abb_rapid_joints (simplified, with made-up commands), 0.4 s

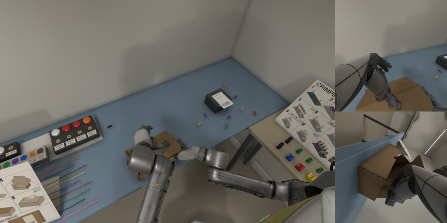R joints -3 21 -40 105 -15 -9 -54, 561 -81 102, 98 -1 -20, 1 100 0, 0, tips 18 42 122, 20 56 121, 7 48 68, -11 47 61. L joints 17 12 -35 123 8 -79 57, 562 11 206, 8 -49 -87, -100 0 -9, 97, tips 9 7 134, 24 -109 136, 6 -103 136, -12 -98 133. Torso joints 892. Base. Camera 194 191 927, 52 -33 -79, -53 -85 2
T_ROB_R: MoveAbsJ [-3.3,21.0,-40.1,105.4,-14.7,-9.2,-54.2], v10, fine, tool0;
T_ROB_R: g_MoveTo 0.0;
T_ROB_R: Set_thumb [18.2,41.8,122.3];
T_ROB_R: Set_index [20.0,55.6,120.9];
T_ROB_R: Set_middle [6.8,48.5,67.7];
T_ROB_R: Set_ring [-10.9,46.8,60.6];
T_ROB_L: MoveAbsJ [16.9,11.7,-34.5,122.9,7.9,-79.1,56.7], v10, fine, tool0;
T_ROB_L: g_MoveTo 96.5;
T_ROB_L: Set_thumb [9.2,6.8,133.6];
T_ROB_L: Set_index [23.8,-109.3,135.6];
T_ROB_L: Set_middle [5.9,-102.5,135.6];
T_ROB_L: Set_ring [-12.0,-97.9,133.3];
Set_torso [892.2];
Set_base [0.0,0.0,0.0];

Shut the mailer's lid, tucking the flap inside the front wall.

T_ROB_R: MoveAbsJ [-3.3,21.1,-40.1,105.3,-14.5,-9.2,-54.1], v10, fine, tool0;
T_ROB_R: Set_thumb [18.2,61.8,112.3];
T_ROB_R: Set_index [24.1,39.6,109.9];
T_ROB_R: Set_middle [6.7,47.6,68.6];
T_ROB_R: Set_ring [-10.9,46.2,60.9];
T_ROB_L: g_MoveTo 103.7;
T_ROB_L: Set_thumb [9.4,8.3,133.6];
T_ROB_L: Set_index [24.7,-111.6,135.3];
T_ROB_L: Set_middle [6.7,-110.4,135.3];
T_ROB_L: Set_ring [-11.5,-110.1,131.3];
